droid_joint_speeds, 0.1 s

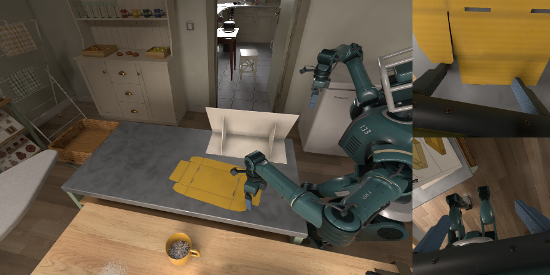R joints 141 44 -102 115 -47 97 -110, 315 -156 1088, 0 0 -100, 0 -100 0, 110. L joints 98 63 -101 98 -83 91 -152, 437 344 854, -12 0 -99, -11 -99 1, 110. Torso joints 289. Base. Camera 374 871 1595, 37 -68 -63, -89 -45 -4

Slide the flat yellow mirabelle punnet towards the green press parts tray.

[0.00, 0.00, 0.00, 0.02, 0.00, -0.01, 0.01, 0.00, 0.04, -0.38, -0.11, -0.69, 0.01, -0.32, -0.34, 0.00, 0.003, 0.000, 0.000, 0.00]
